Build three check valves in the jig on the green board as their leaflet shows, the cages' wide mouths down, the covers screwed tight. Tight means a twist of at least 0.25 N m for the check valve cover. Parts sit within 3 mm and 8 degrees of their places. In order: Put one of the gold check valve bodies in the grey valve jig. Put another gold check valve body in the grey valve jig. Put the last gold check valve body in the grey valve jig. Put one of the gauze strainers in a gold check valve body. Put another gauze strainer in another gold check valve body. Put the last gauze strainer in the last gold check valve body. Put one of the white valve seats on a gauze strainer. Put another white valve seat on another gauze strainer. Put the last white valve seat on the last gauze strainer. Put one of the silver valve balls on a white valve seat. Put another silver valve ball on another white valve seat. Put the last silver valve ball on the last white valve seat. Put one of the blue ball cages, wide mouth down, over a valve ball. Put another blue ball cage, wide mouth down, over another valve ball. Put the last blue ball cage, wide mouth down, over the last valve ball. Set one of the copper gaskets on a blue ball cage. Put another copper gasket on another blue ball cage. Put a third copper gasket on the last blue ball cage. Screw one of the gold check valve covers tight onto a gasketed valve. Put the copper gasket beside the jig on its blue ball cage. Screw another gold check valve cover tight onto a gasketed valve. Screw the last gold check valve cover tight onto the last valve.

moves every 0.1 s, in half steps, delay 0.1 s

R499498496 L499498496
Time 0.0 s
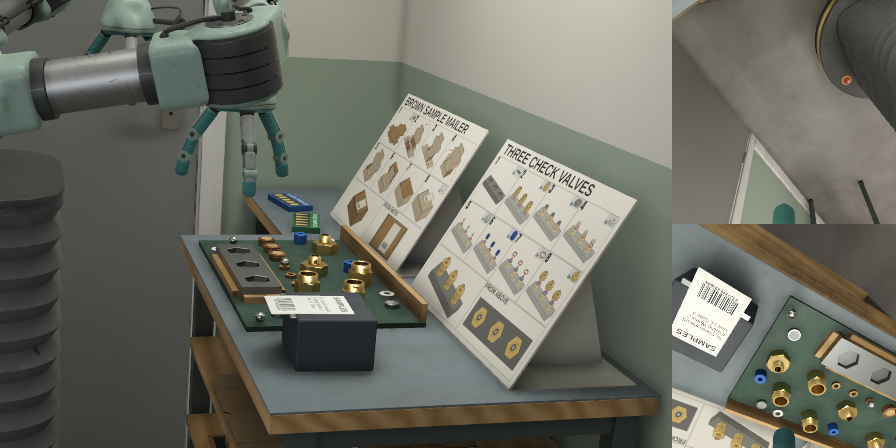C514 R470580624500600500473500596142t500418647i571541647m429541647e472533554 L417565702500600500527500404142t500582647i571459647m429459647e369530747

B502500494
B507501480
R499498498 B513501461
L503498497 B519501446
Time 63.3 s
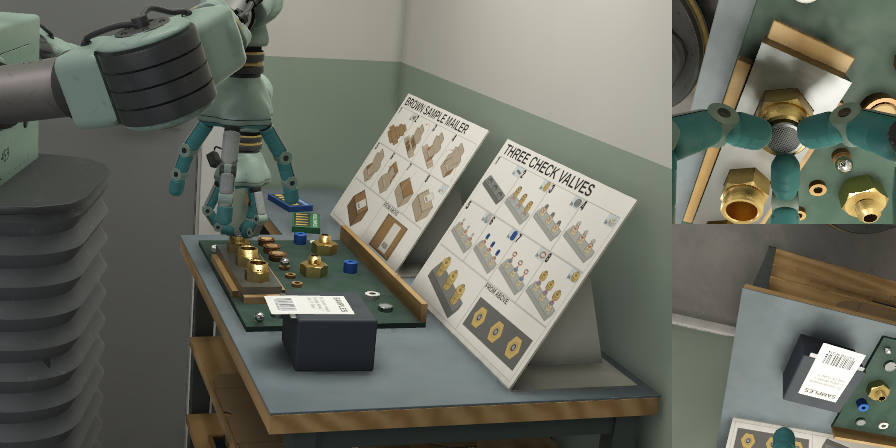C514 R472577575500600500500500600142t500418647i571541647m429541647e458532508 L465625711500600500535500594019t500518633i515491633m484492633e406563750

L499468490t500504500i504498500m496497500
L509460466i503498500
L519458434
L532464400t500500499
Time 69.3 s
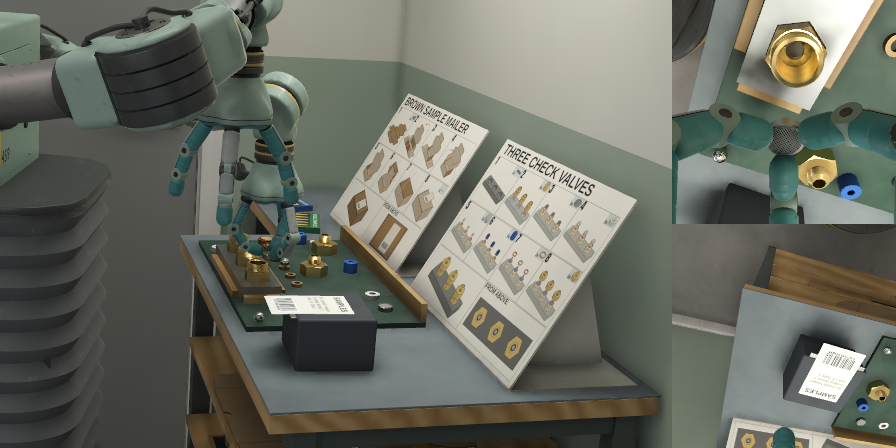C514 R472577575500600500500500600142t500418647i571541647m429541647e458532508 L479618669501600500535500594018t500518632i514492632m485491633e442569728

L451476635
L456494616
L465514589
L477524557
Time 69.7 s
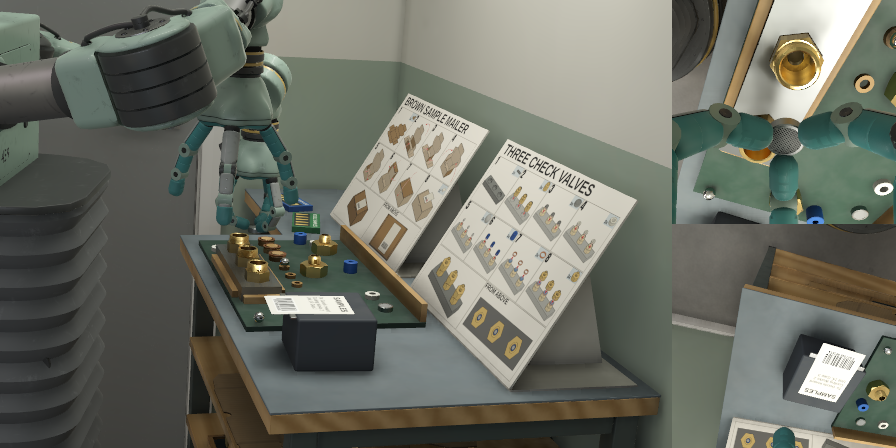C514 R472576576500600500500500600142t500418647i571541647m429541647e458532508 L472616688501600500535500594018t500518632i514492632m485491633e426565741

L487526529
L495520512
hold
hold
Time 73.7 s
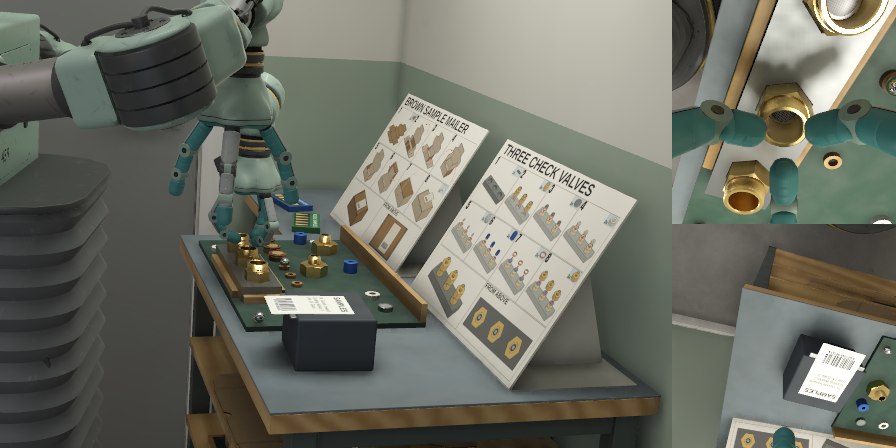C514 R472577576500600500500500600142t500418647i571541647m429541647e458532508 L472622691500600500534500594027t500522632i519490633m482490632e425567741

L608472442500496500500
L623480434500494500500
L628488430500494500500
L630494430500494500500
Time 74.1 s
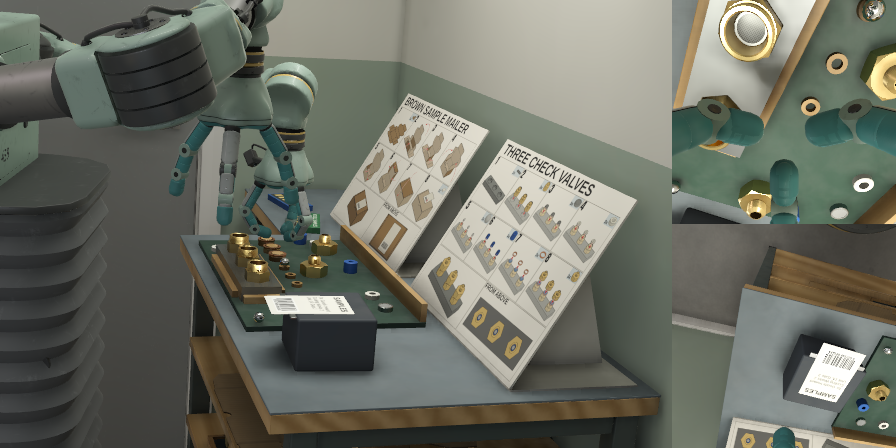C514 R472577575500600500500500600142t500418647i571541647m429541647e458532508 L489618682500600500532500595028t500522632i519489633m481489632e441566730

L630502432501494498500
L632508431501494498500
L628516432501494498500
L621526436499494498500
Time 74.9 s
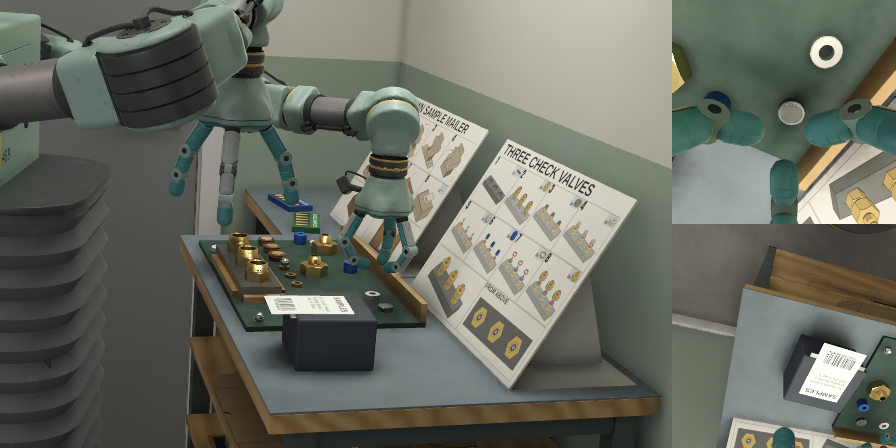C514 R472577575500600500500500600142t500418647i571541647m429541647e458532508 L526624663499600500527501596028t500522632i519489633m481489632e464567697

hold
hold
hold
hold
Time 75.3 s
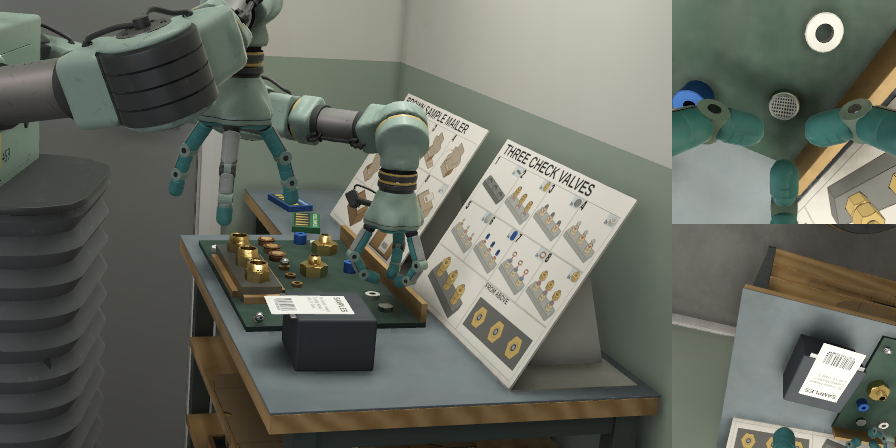C514 R472577575500600500500500600142t500418647i571541647m429541647e458532508 L527627663500600500526500597028t500522632i519489633m481489632e464568695

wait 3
L496498501
hold
L496498501
hold
hold
L496516501
L496532501
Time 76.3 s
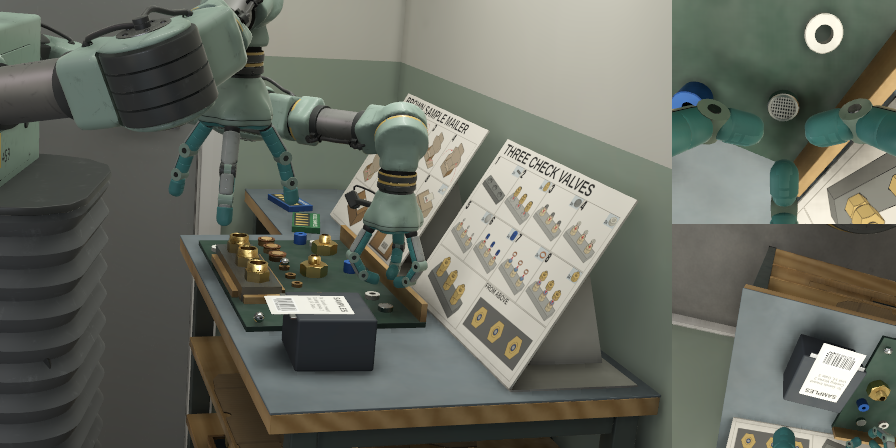C514 R472577575500600500500500600142t500418647i571541647m429541647e458532508 L527627663500600500526500597028t500522632i519489633m481489632e464569696

L496548501
L498548501
L498540501
L498528499
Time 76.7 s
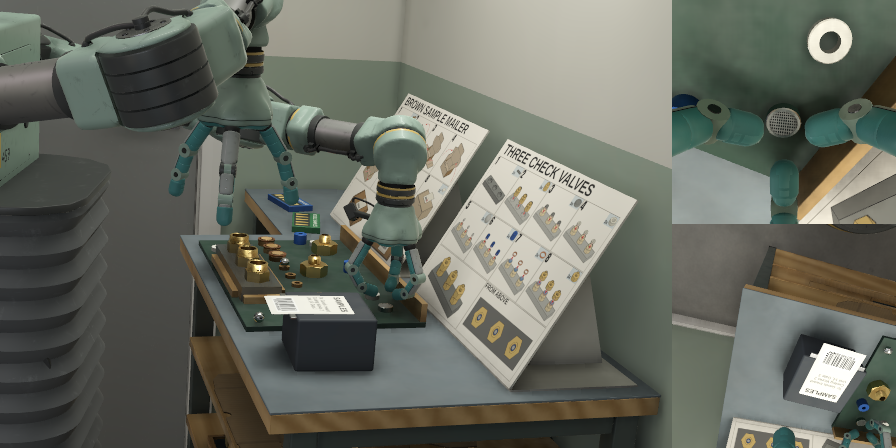C514 R472577575500600500500500600142t500418647i571541647m429541647e458532508 L527634663500600500526500596028t500522632i519489633m481489632e464573694

L498514499
hold
hold
hold
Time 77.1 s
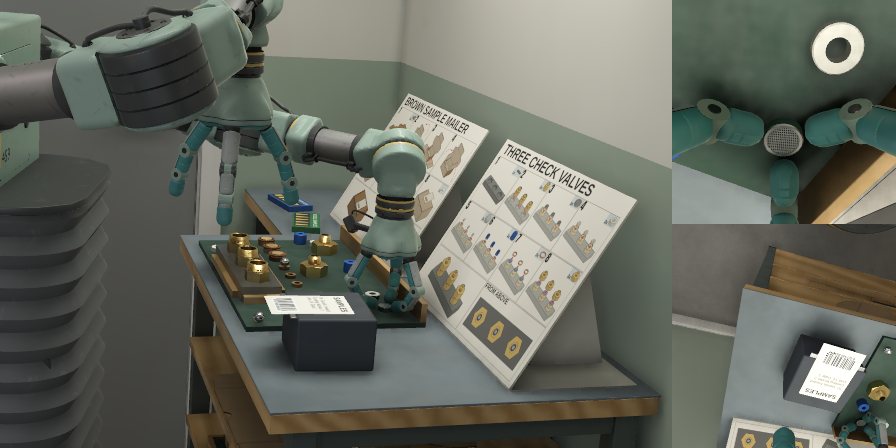C514 R472577575500600500500500600142t500418647i571541647m429541647e458532508 L527637663500600500526500596028t500522632i519489633m481489632e463574694

Lt500495500i496502500m503502500
Lm504502500
Lt500495500i496502500m504502500
Lt500497500i495502500m504502500
Lt500497500i496502500m504502500
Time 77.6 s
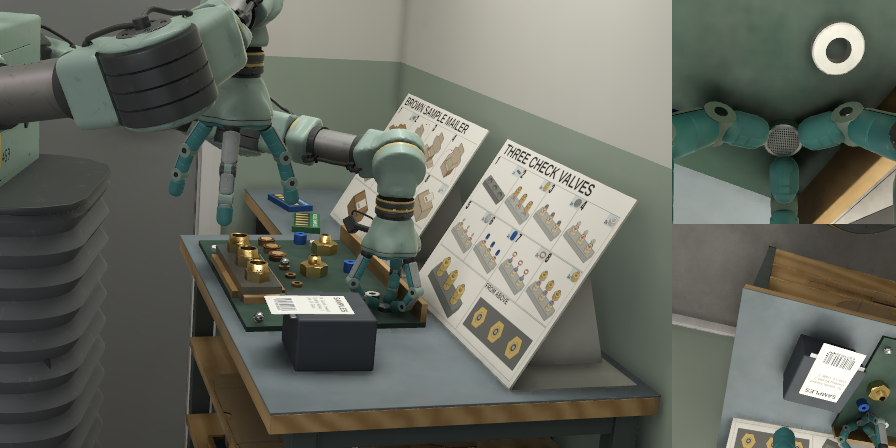C514 R472577575500600500500500600142t500418647i571541647m429541647e458532508 L527637663500600500526500596019t500517632i516491633m485491632e463574694

L496498501t500500499i498501499m502501499
Lt500498498i496502496m504502497
hold
L498498501
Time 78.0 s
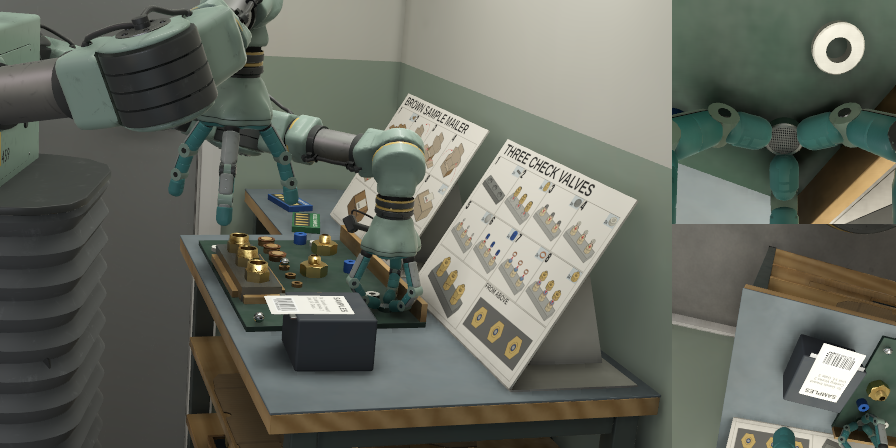C514 R472577575500600500500500600142t500418647i571541647m429541647e458532508 L527637663500600500526500596018t500517632i515492632m485492633e463574694

L498490501
L496480501i496502498
L492462500
L484446502
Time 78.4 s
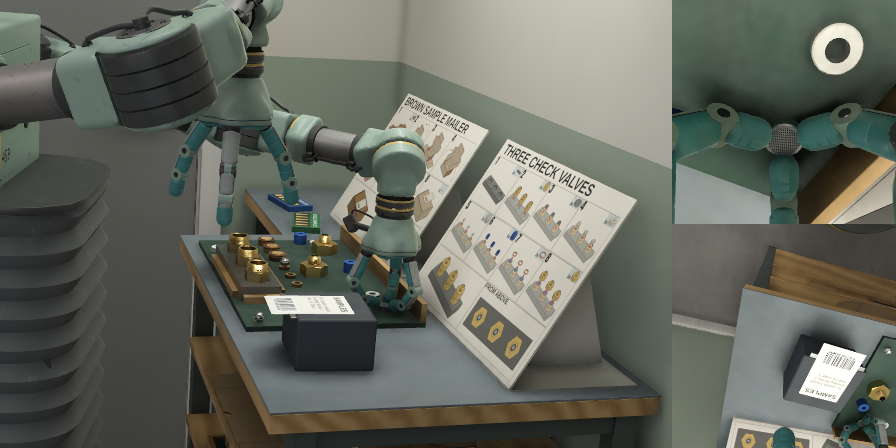C514 R472577575500600500500500600142t500418647i571541647m429541647e458532508 L527636663500600500526500597018t500517632i515492632m485492632e464573695

L460430507
L435418512
L405420519
L385428520
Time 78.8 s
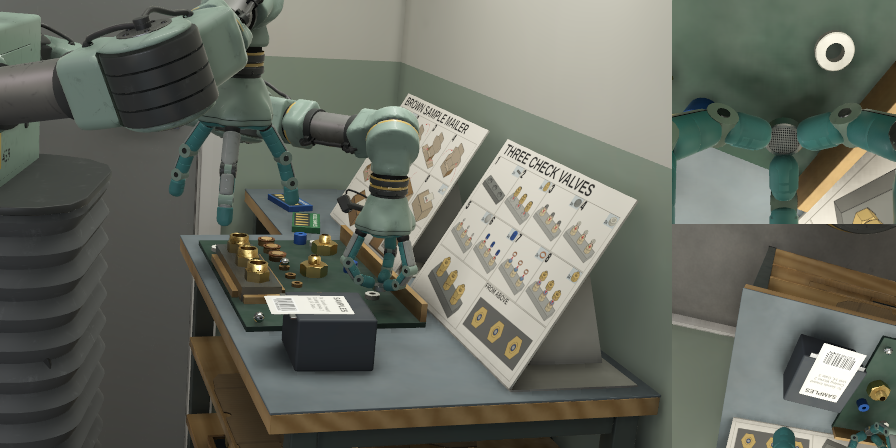C514 R472577575500600500500500600142t500418647i571541647m429541647e458532508 L521626664501600500526499597018t500517632i515492632m485492632e460568704

L372440524
L365452524
L361462525e438502582
L361472525499500502500
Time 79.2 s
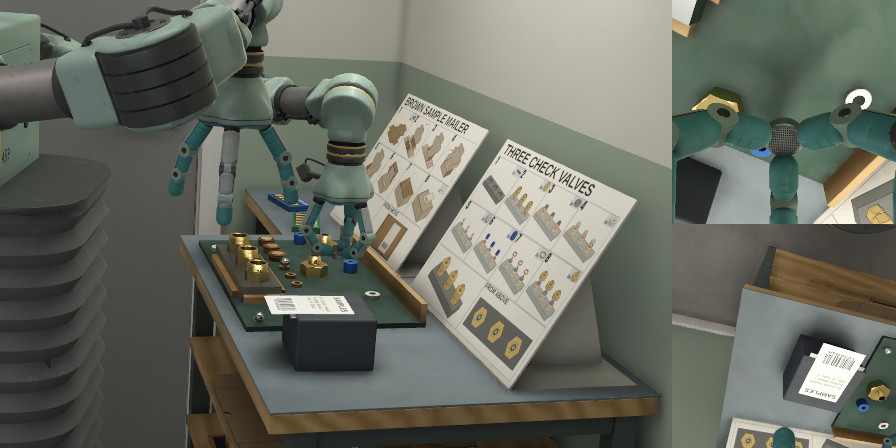C514 R472577575500600500500500600142t500418647i571541647m429541647e458532508 L503617668501600500526499597018t500517632i515492632m485492632e451566719

L363486524
L374496523
L399514516
L432524511
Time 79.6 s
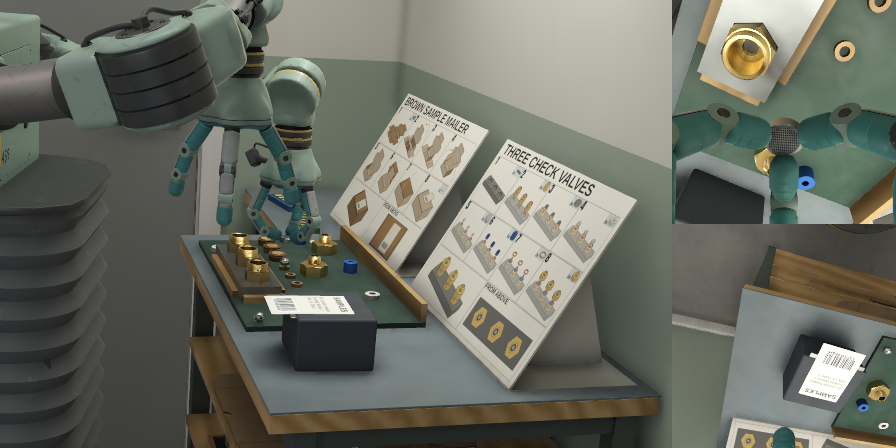C514 R472577575500600500500500600142t500418647i571541647m429541647e458532508 L482615671501600500526500597018t500517632i515492632m485492632e441568729

L462530505i497503498m503503497
L484524501
L494514500
L498506499
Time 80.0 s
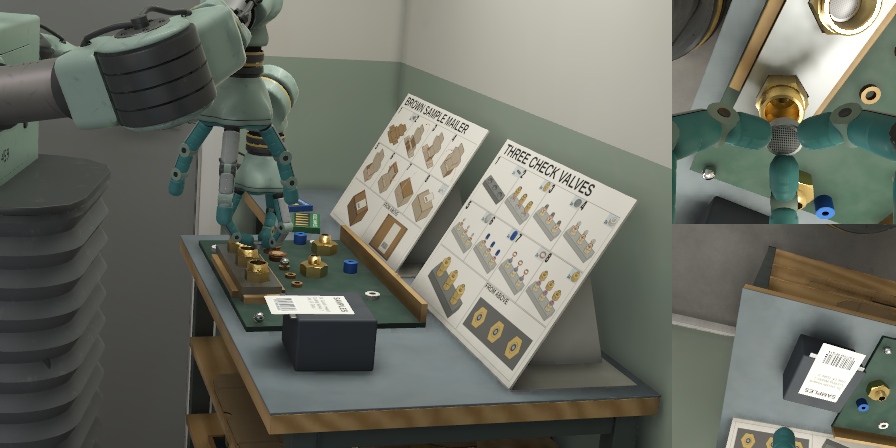C514 R472577575500600500500500600142t500418647i571541647m429541647e458532508 L476619673500600500526500597018t500518632i515492632m485492632e438570731

hold
hold
L498498499
hold
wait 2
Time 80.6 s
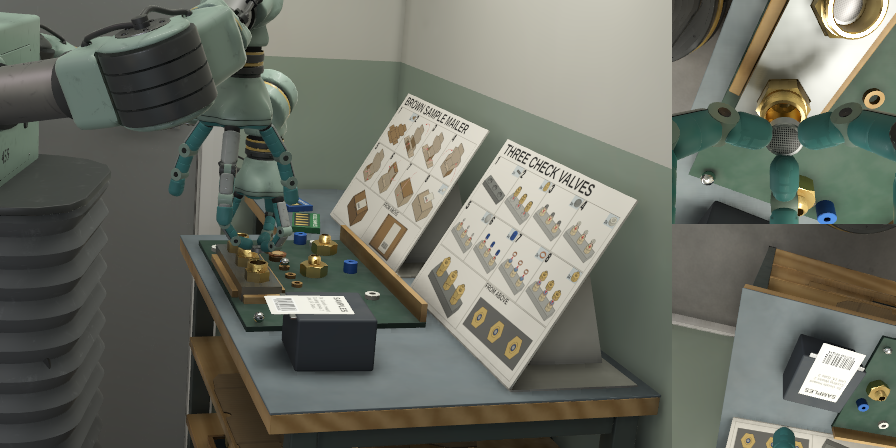C514 R472577575500600500500500600142t500418647i571541647m429541647e458532508 L476620672500600500526500597018t500518632i515492632m485492632e438571731

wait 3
L499504496
L499512496
L499520496t500497497m502503498
L497520497
L498514499
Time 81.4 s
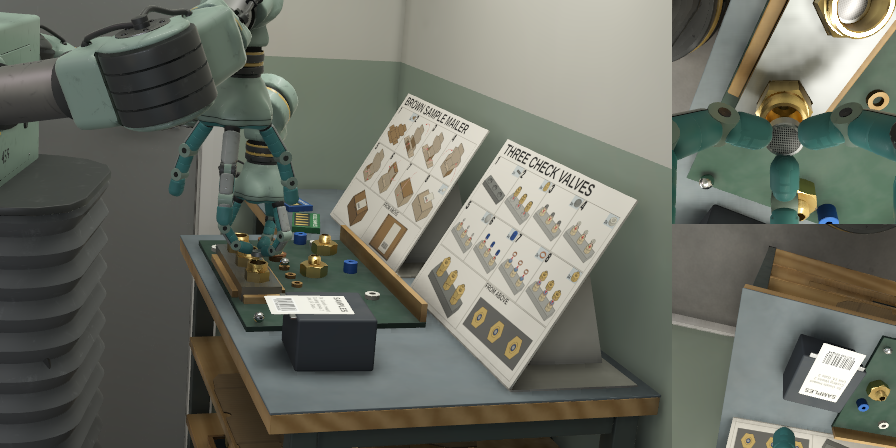C514 R472577575500600500500500600142t500418647i571541647m429541647e458532508 L476623672500600500526500596018t500518632i515492632m485492632e438572731

hold
hold
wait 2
L498502499
L498506499
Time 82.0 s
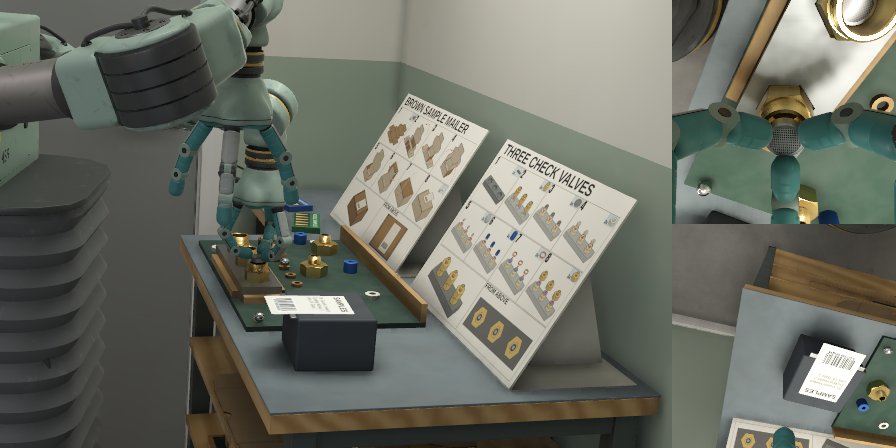C514 R472577575500600500500500600142t500418647i571541647m429541647e458532508 L476624672500600500526500597018t500518632i515492632m485492632e438573731

L498508499
L498508499
hold
hold
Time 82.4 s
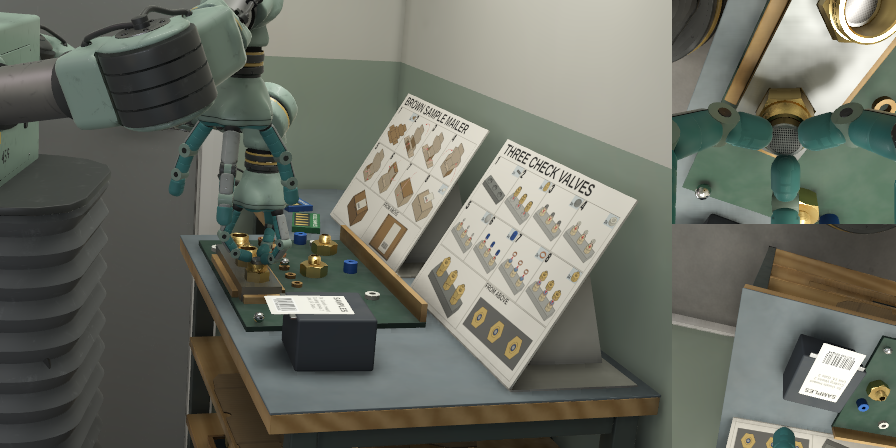C514 R472577575500600500500500600142t500418647i571541647m429541647e458532508 L476625672500600500526500597018t500518631i515492632m485493632e438574731

hold
hold
Lt500497499i498502499m502502499
Lt500499500i499501500m501501500
Lt500501500i501500500m499500500
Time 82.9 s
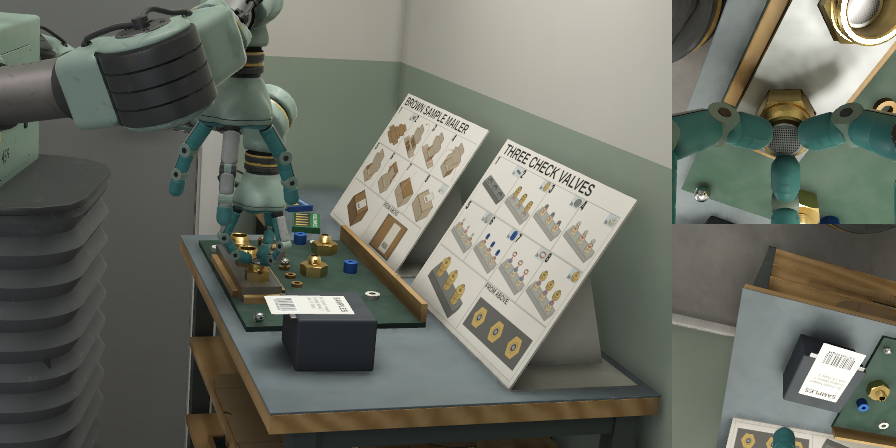C514 R472577575500600500500500600142t500418647i571541647m429541647e458532508 L476626672500600500526500597018t500518632i515492632m485493632e438574731

L498496499t500502500i502499500m498499500
L500486500t500504500i503498500m497498500
L504474499t500503500i504497500m497497500
L523462502
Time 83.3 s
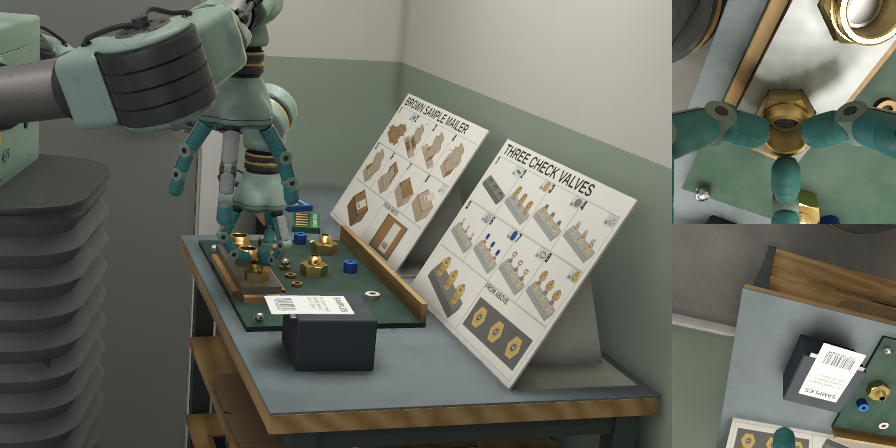C514 R472577575500600500500500600142t500418647i571541647m429541647e458532508 L476625672500600500526500596025t500521632i518491632m482491632e438573731

L547458503
L581464506t500500501
L607474511m499499501
L626486512
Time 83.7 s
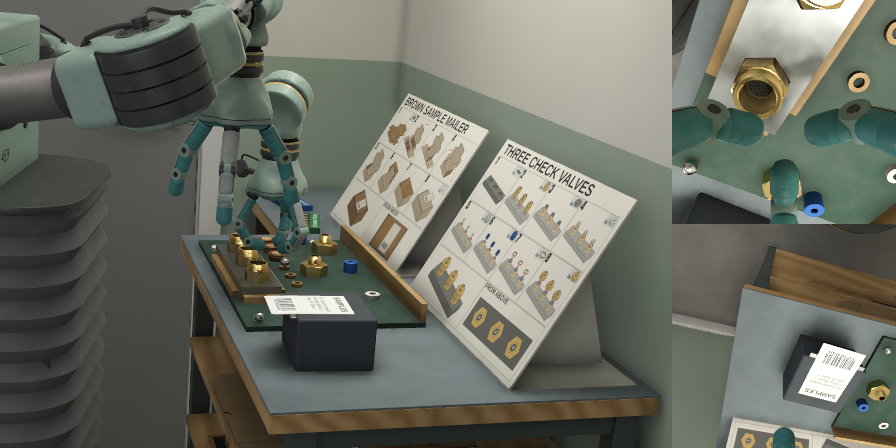C514 R472577575500600500500500600142t500418647i571541647m429541647e458532508 L486619673500600500526500596027t500522633i519489632m481490632e443569728

L635494514
L637502513
L634510512
L622524513
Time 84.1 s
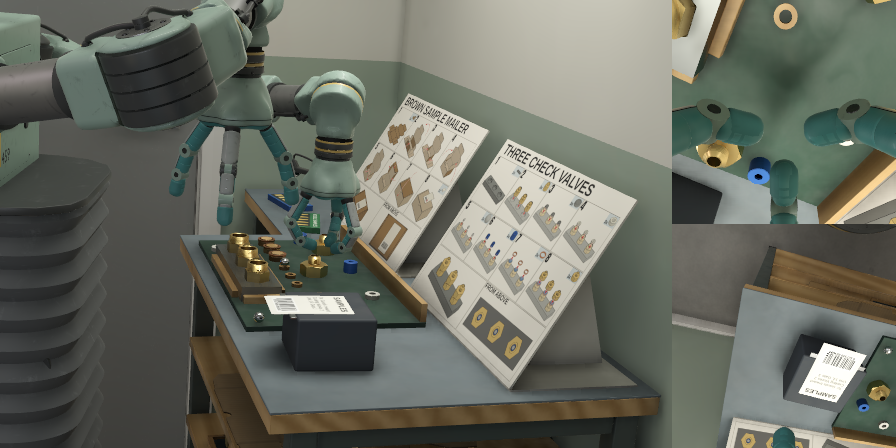C514 R472577575500600500500500600142t500418647i571541647m429541647e458532508 L507619675499600499526501597028t500522633i519489632m481489633e452566718

L607534511
L575540508
L543538504
L517528501
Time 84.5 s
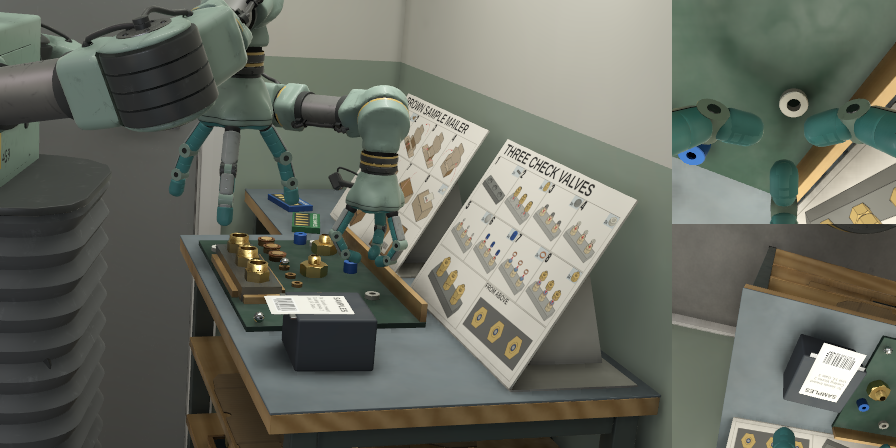C514 R472577575500600500500500600142t500418647i571541647m429541647e458532508 L522625677499600499526501597028t500522633i519489632m481489633e458567708

hold
hold
hold
hold
L498516499
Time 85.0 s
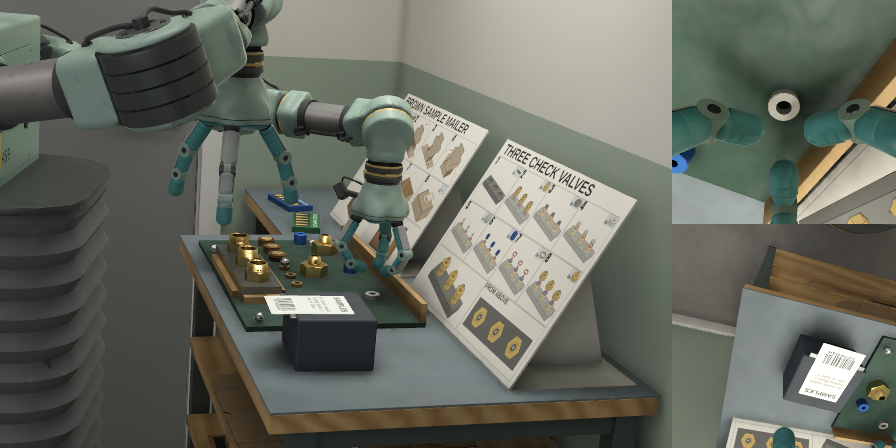C514 R472577575500600500500500600142t500418647i571541647m429541647e458532508 L522627677500600500526500596028t500522633i519489632m481489633e459568707

L496532499
L496546501
L496548501
L498540501
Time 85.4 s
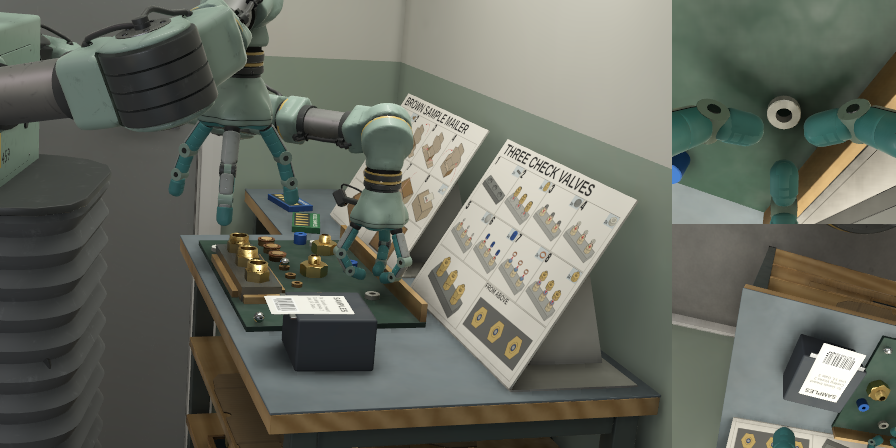C514 R472577575500600500500500600142t500418647i571541647m429541647e458532508 L522632677500600500526500597028t500522633i519489632m481489633e458572707

L498530499
hold
hold
hold
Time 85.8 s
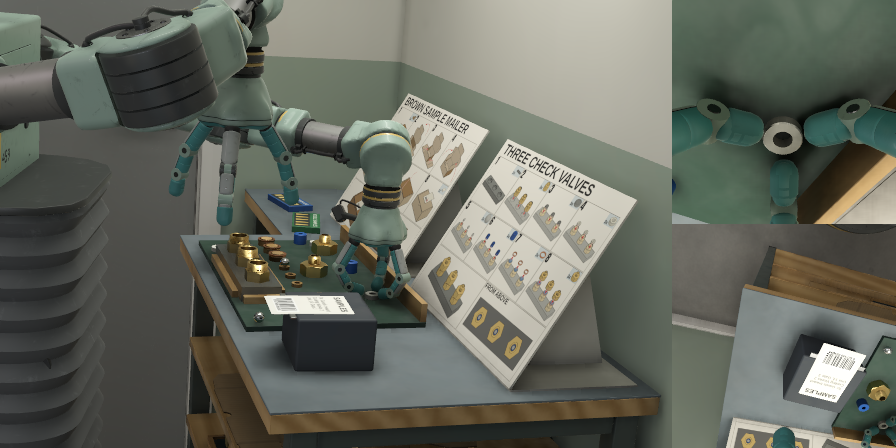C514 R472577575500600500500500600142t500418647i571541647m429541647e458532508 L522637677500600500526500597028t500522633i519489632m481489633e458574706

hold
Lt500496500i496502500m504502500
Lt500495500m505503500
Lt500495500i496502500
Lt500496500i496502500m505503500
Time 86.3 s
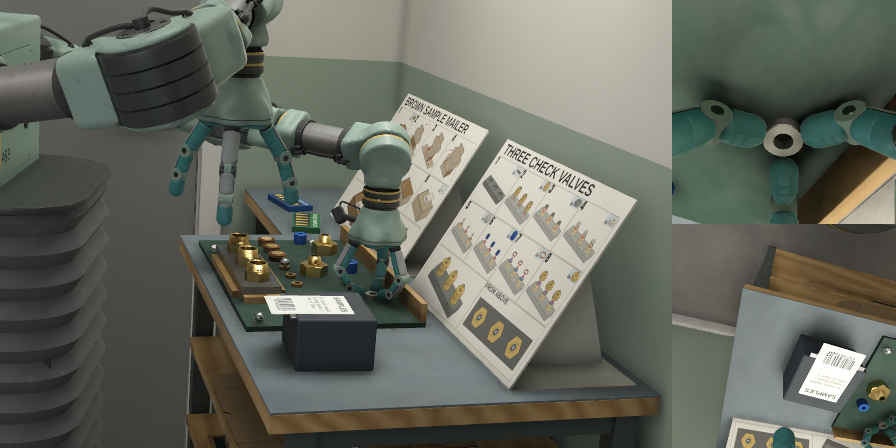C514 R472577575500600500500500600142t500418647i571541647m429541647e458532508 L522637677500600500526500596020t500518633i516491632m484491633e458574706

Lt500501500i496502500m501500500
Lt500500499i498501499m503502498
Lt500498497i496502496m505503495
Lt500497498m505503497
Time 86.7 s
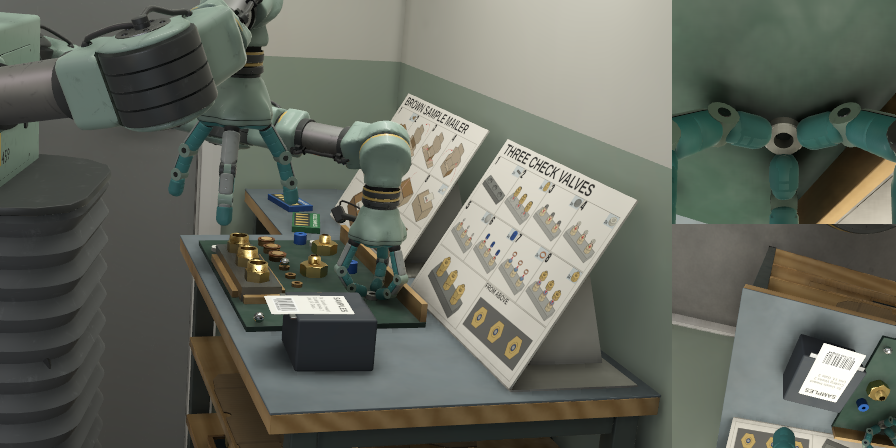C514 R472577575500600500500500600142t500418647i571541647m429541647e458532508 L522637677500600500526500596018t500518633i515492633m485492633e458574706

Lt500498499i497501498m504502498
L498490499
L496480499t500498499
L492462502
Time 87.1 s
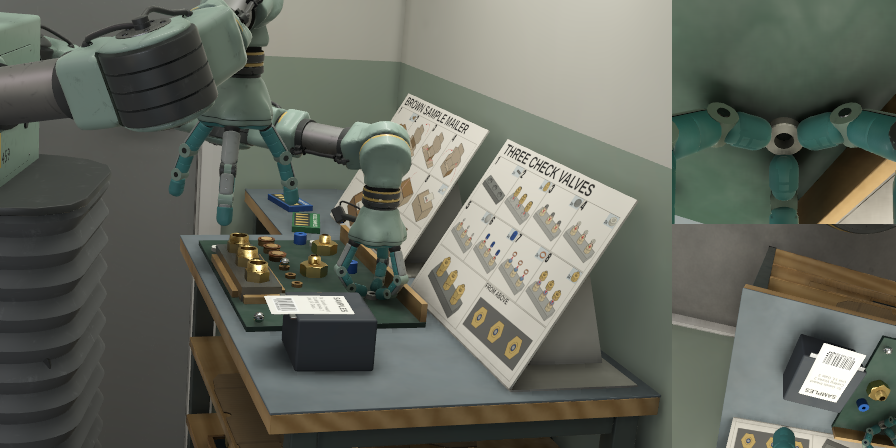C514 R472577575500600500500500600142t500418647i571541647m429541647e458532508 L522637677500600500526500596018t500517632i515492632m486492633e458574706

L484446509
L461430524
L434424538
L409426553
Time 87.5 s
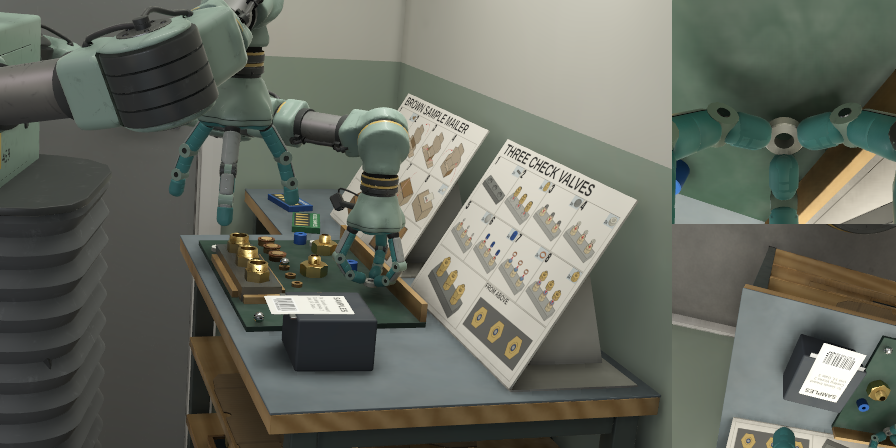C514 R472577575500600500500500600142t500418647i571541647m429541647e458532508 L520629678500600500526500596018t500517632i515492632m486492633e455569713

L393434562t500497498m504503497
L384446568i496502498
L378454570
L377462570
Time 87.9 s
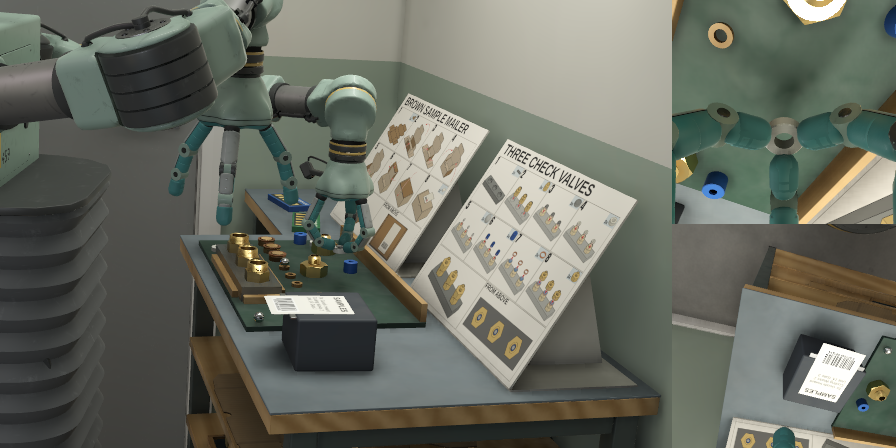C514 R472577575500600500500500600142t500418647i571541647m429541647e458532508 L504620688501600500526500597018t500517632i515492632m486492633e442565729

L375468571
L373476573
L373482573
L377492570
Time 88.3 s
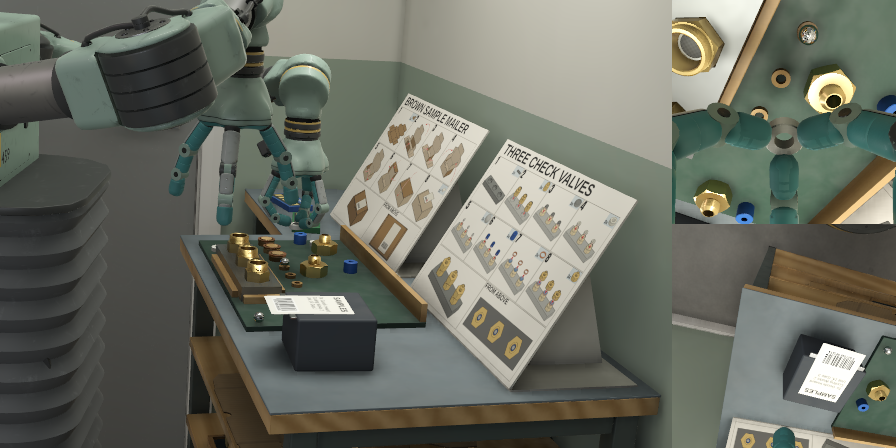C514 R472577575500600500500500600142t500418647i571541647m429541647e458532508 L485615699501600500526500597018t500517632i515492632m486492633e425562742

L385502564
L410516550
L437524535
L464528519
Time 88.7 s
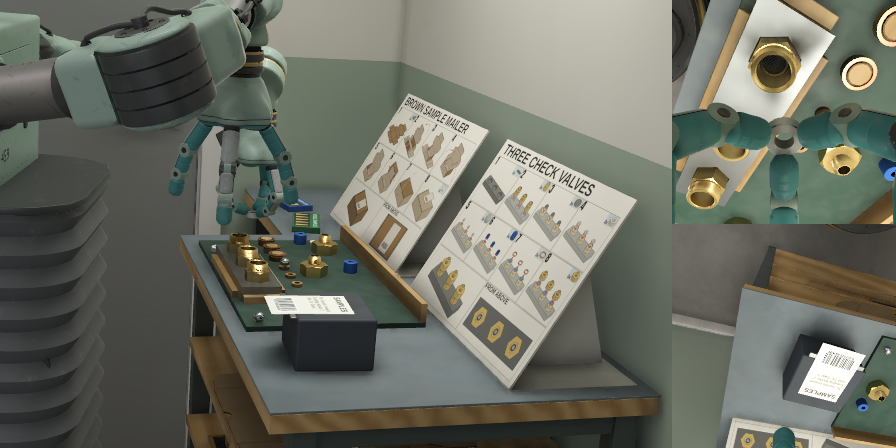C514 R472576576500600500500500600142t500418647i571541647m429541647e458532508 L468616709500600500526500597018t500517632i515492632m486492633e408560749

L481524507
hold
L498506499
hold
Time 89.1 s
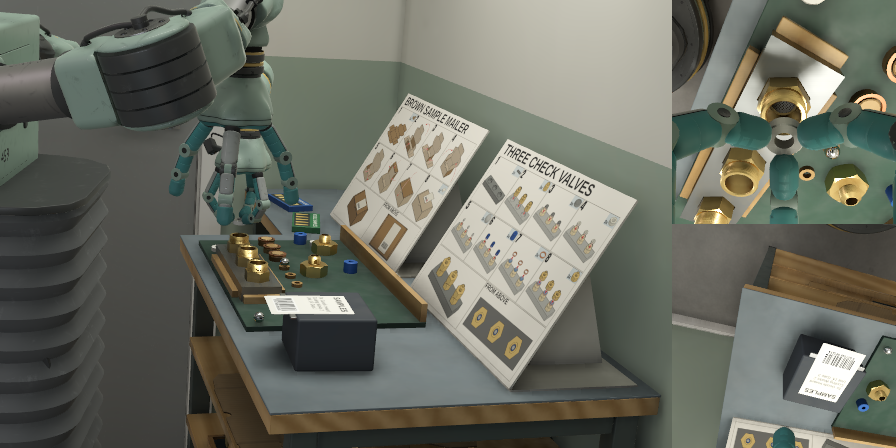C514 R472577575500600500500500600142t500418647i571541647m429541647e458532508 L465620711500600500526500596018t500517632i515492632m486492633e406560750

hold
hold
L497504497
L497512497
L497518497
